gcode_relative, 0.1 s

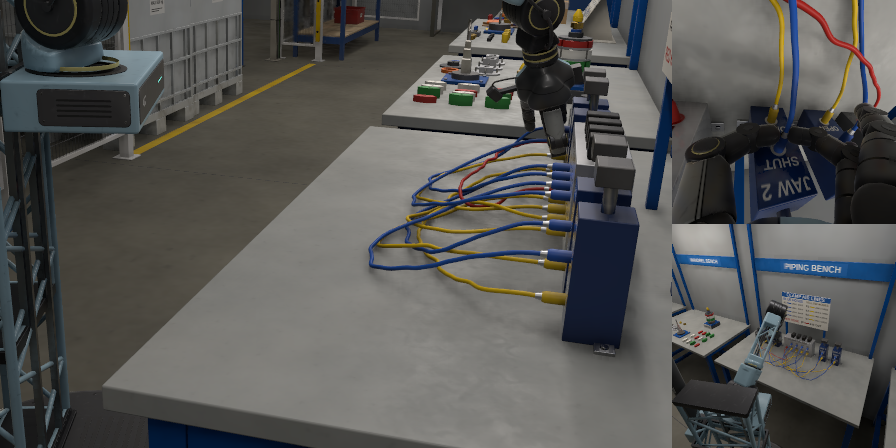R 904 64 926, 32 23 -92, 9 96 28, 7, tips 0 -17 157, 30 100 174, 0 13 159, -30 99 174. Base. Camera 368 -1426 1293, 9 94 -33, 100 -8 4

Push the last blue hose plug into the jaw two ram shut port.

G91 G1 X-0.7 Y0.3 Z0.4 A0.0 B0.0 C0.0 S41.2
M100 (thumb) 0.0 -7.1 1.0
M100 (index) 0.0 4.8 -3.8
M100 (middle) 0.0 9.0 1.4
M100 (ring) 0.0 3.8 -3.0
